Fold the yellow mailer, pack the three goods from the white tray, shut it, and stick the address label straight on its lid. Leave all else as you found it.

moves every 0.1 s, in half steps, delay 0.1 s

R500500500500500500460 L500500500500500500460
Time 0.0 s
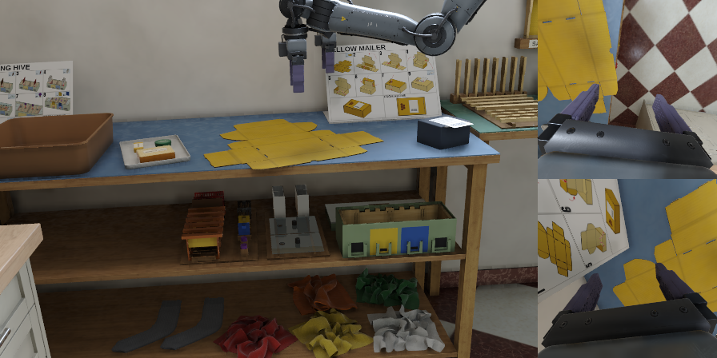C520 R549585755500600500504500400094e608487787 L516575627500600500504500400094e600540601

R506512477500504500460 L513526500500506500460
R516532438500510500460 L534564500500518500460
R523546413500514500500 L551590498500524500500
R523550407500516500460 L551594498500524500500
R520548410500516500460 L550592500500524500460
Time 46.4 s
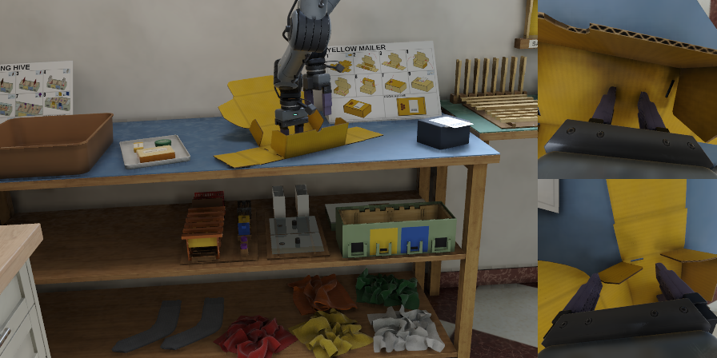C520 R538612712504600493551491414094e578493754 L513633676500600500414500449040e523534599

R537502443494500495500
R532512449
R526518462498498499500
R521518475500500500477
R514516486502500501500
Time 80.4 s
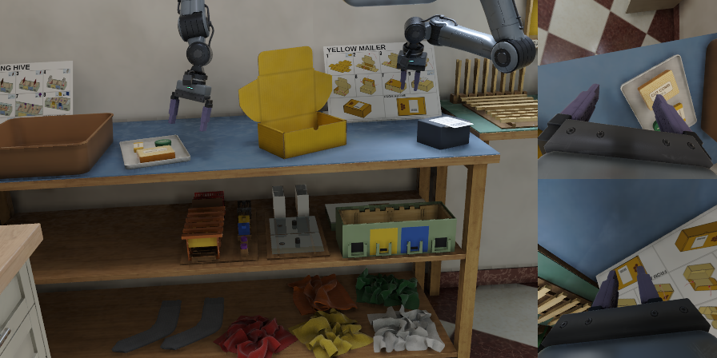C520 R619602743502595531406491532034e675564664 L431607658477597488409483538094e442476707

L468514513507528485500
L468514513506528487500
L468514513506528487500
L467514514506528484500
L468514513506530484500
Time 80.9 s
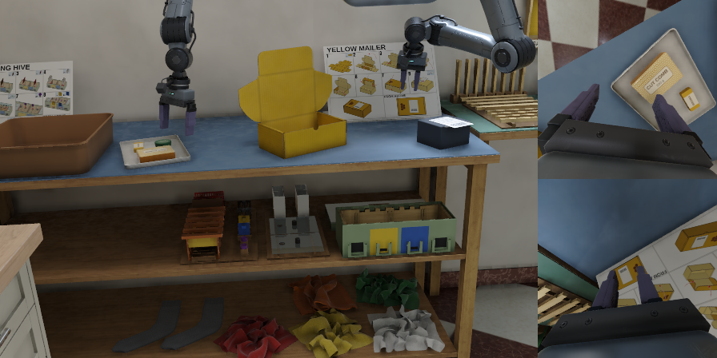C520 R619602743502595531406491532034e675564664 L422611661489599498421493561094e441481704

L468512513506530487500
L470514511506528487500
L467514511507528485500
L467514511507528485500
L470512511506528487500
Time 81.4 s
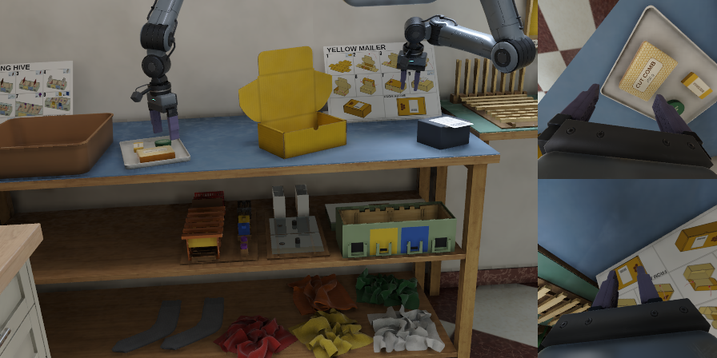C520 R619602743502595531406491532034e675564664 L413615665505600505441499581094e440487697

L470512511506528487500
L470512511506526487500
L474512509505524488500
L483508504504516493500
L493502502503506497500
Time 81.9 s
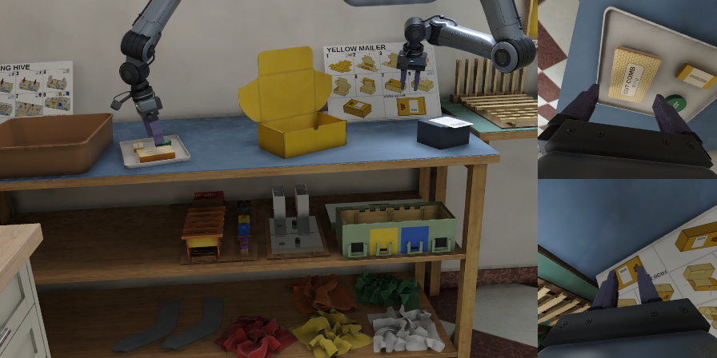C520 R619602743502595531406491532034e675564664 L406618668519598507463500593094e441495689

hold
L499500502
hold
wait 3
L498500499
hold
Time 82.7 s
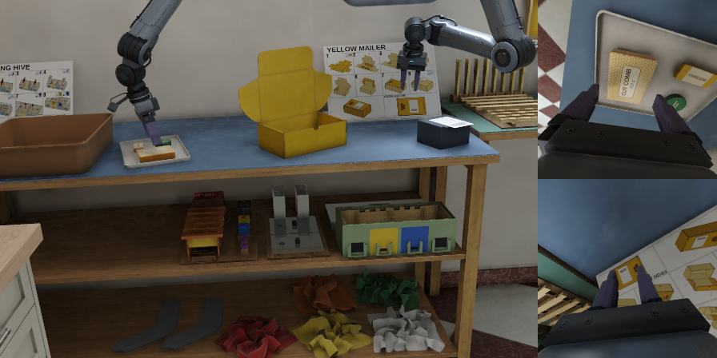C520 R619602743502595531406491532034e675564664 L405618668519598508464500593094e441496689

L498500499
hold
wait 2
L498520499500502500500
L497540497
L500550497
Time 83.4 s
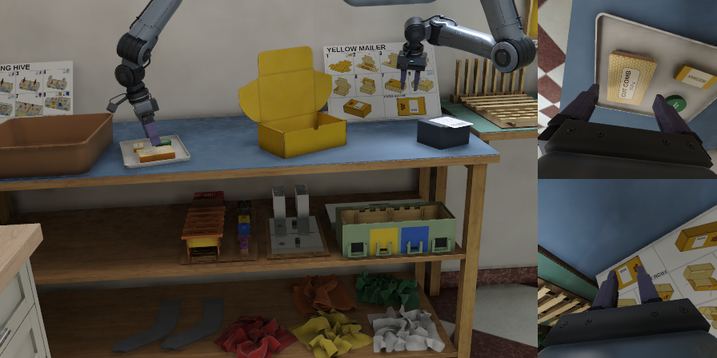C520 R619602743502595531406491532034e675564664 L404621668520598507465500594094e442500686

L498548499500500500497
L499538502
L500526500499500502497
L500514500
hold
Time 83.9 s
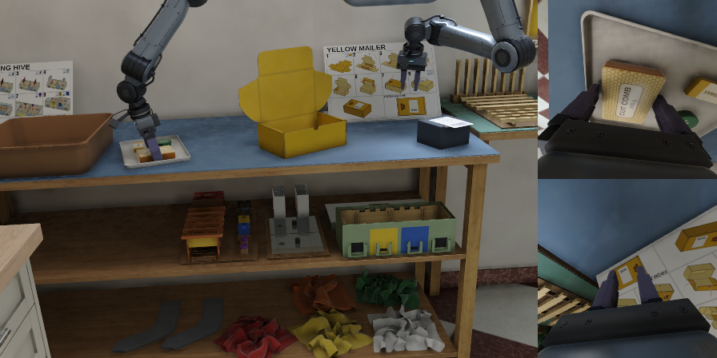C520 R619602743502595531406491532034e675564664 L404631667520598507465500594091e444507682

L498500499500500500497
hold
L501500498500500500497
L502500501500500500497
hold
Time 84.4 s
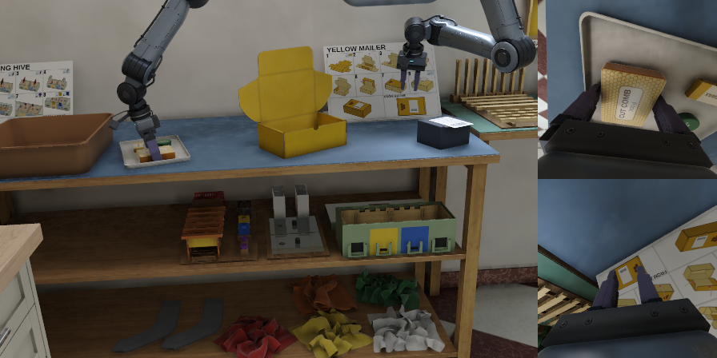C520 R619602743502595531406491532034e676564664 L404632667519598507465500594088e444507682

L500500500500500500497
hold
L500500500500500500497
hold
L500500500500500500497
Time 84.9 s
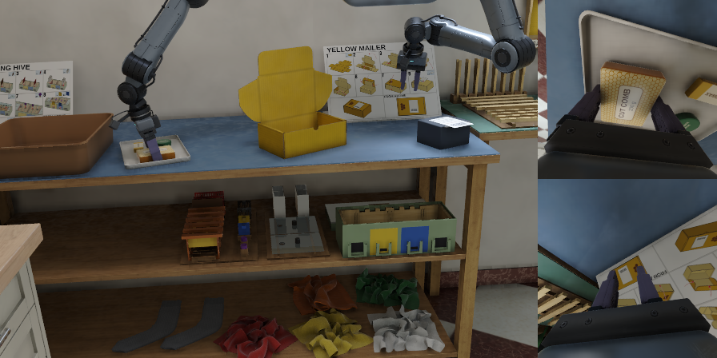C520 R619602743502595531406491532034e676564664 L404632667519598507465500594082e444507682

hold
L500500500500500500497
L500500500500500500497
L501492498500500500497
L508456496500496503497
L518424497499490504497
L535430495496480507497
L557458491494472513497
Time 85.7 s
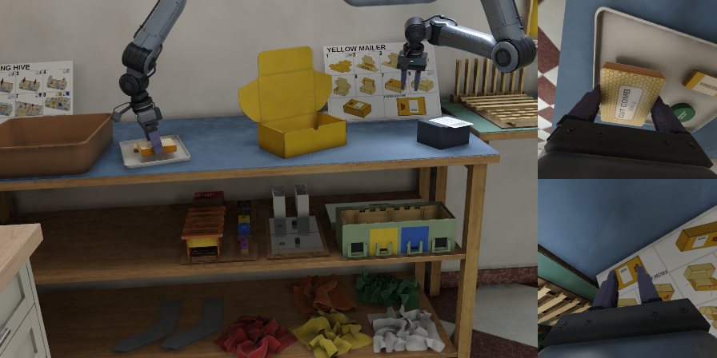C520 R619602743502595531406491532034e676564664 L407621667516598507459500591082e441493691

L570476485493468515497
L570482485494466513497
L567482486494468513497
L567484486494468513497
L568484487493468515497
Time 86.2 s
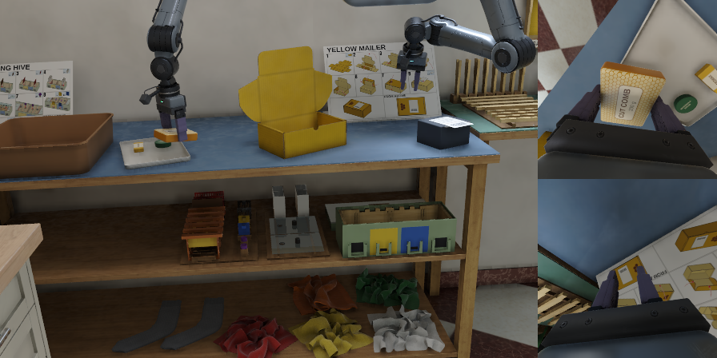C520 R619602743502595531406491532034e676564664 L426614663500600504433497575082e441483701

L568484484493468515497
L567484486496468515497
L568484484494468513497
L567484486494468513497
L567484488496468515500
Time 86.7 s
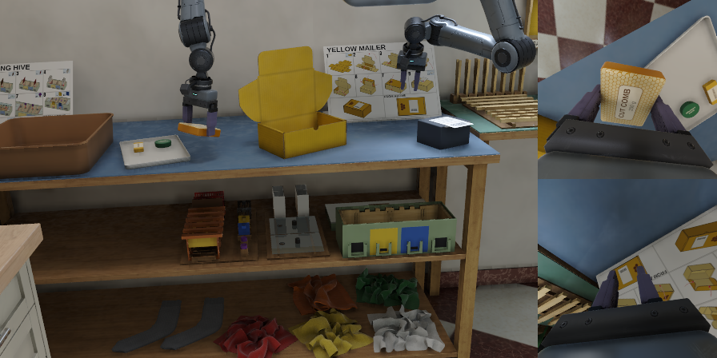C520 R619602743502595531406492532034e676564664 L445610659485599496414489551082e441480704

L568484487496468515500
L570486491497466513500
L568490500501466511500
L566492508505466509500
L565496515508466506500
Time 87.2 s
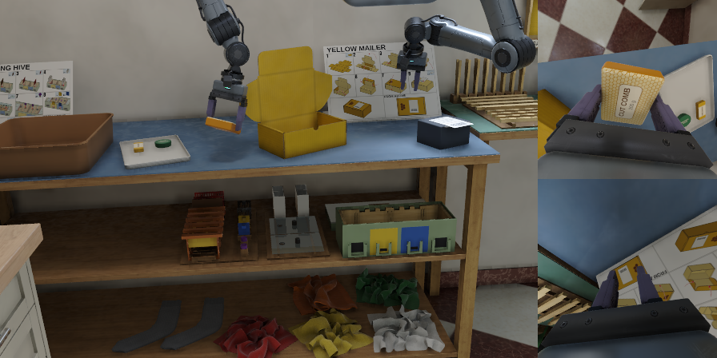C520 R619602743502595531406492532034e676564664 L464607657475596488405478521082e441484700

L564498520512466505500
L562498523515466504497
L562500523515468504497
L563502527515468504497
L565500528516468503497
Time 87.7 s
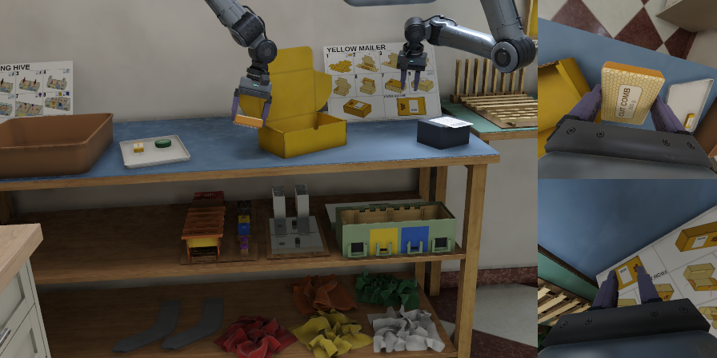C520 R619602743502595531406491532034e675564664 L482606662474596491405473486082e441495690

L567500535520470498497
L568502541522474495497
L567502548525478489500
L566502552527482486500
L563502555528486485500
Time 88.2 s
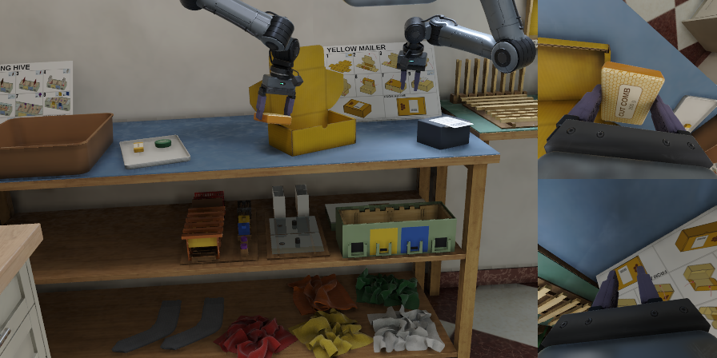C520 R619602743502595531406492532034e675564664 L501607673481598504411484457082e446512674

L558502549526488485500
L536500532516492490500
L514500514507498495500
L503500503503500497500
hold
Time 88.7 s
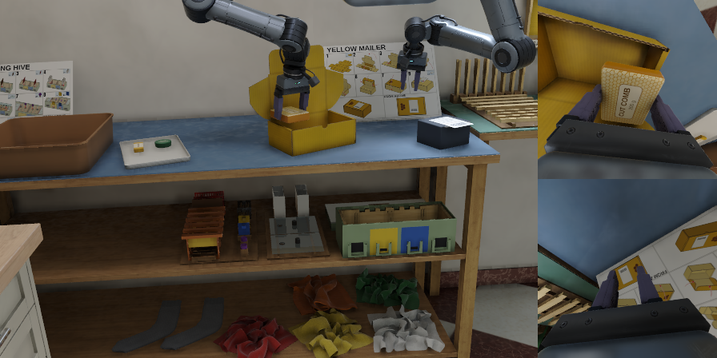C520 R619602743502595531406491532034e675564664 L512607682489598518414500449082e449517670

hold
hold
L527498520500506500497e524524462
L552498538500512500497e548546430
L541500526500508500497e539536447
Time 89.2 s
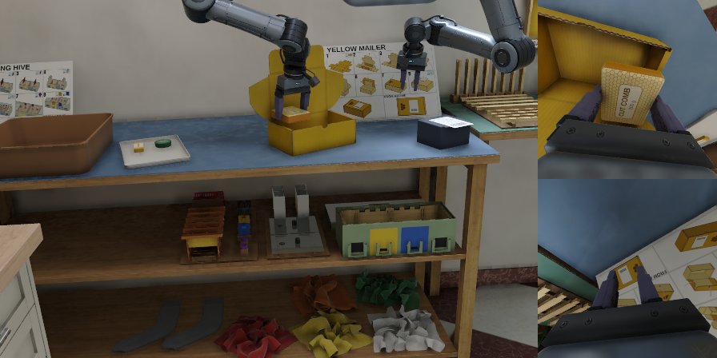C520 R619602743502595531406491532034e675564664 L516607685490598518412500452082e454522662

R500500500 L512498507500502500497e515512482
L497498500500500500497e504500498
L497498500500500500497
L502500501500500500497
L500500500500500500497
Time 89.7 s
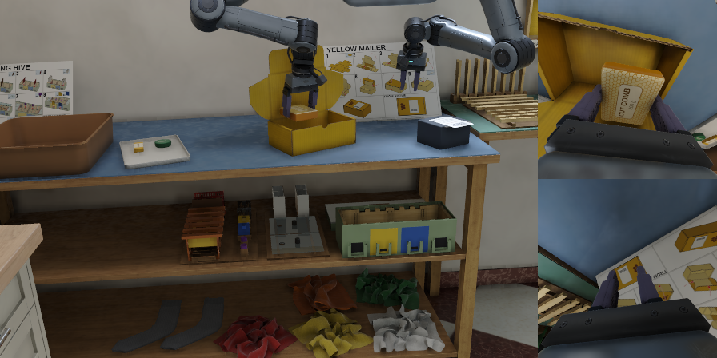C520 R619602743502595531406492532034e675564664 L519607687491598518411500454082e456523660

L500498500500500500497
L500498500500500500497
L500498500500500500497
L500506500500500500497
L500538500502500501497
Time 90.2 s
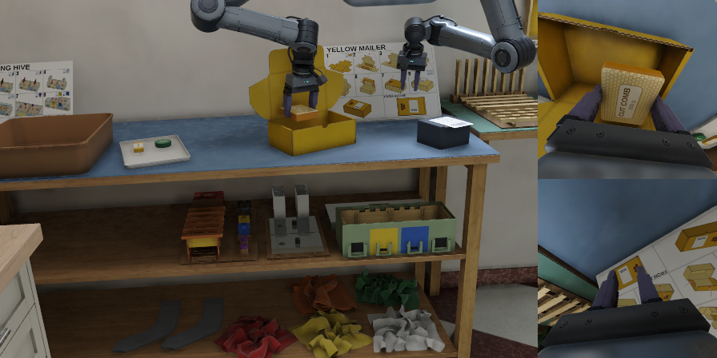C520 R619602743502595531406491532034e675564664 L519607687491598518411500454082e456523660

L500570500
L500584500
L500582500498500499500
L500564500
L500546500498500499510
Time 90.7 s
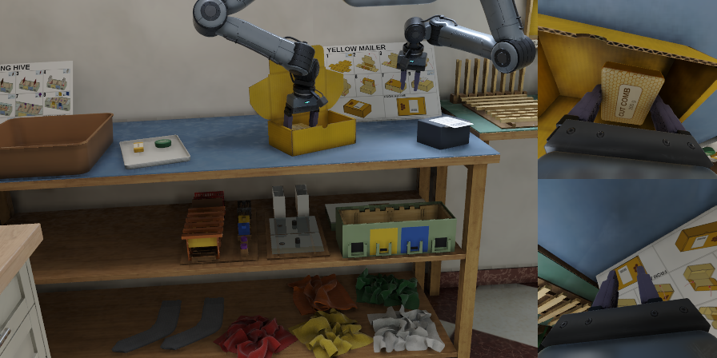C520 R619602743502595531406491532034e675564664 L519627687490598519411499454082e457529664

L498524499500500500509
hold
hold
hold
hold
